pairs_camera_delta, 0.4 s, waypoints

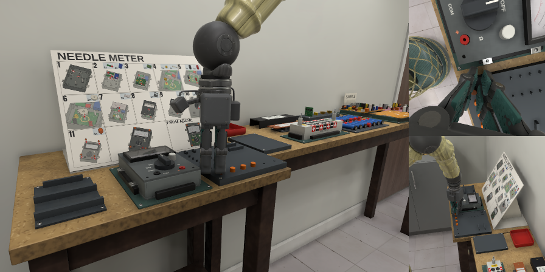R 17 57 540, -2 97 26, -5 -26 97, 10. Camera 219, 2 -97 -26

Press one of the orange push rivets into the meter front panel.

position x=-29 y=-38 z=-30 rotation rx=+0.1 ry=+0.0 rz=+0.0 grip=-10
